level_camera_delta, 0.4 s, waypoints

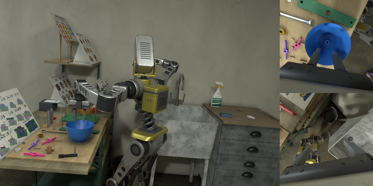R 18 282 1916, 0 100 0, 56 0 83, 110. L -318 442 1227, 0 100 0, 100 0 6, 40. Base. Camera 580, 2 20 98, 100 -9 0

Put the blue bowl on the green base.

R500500500 L477499496495460499500 B500500500
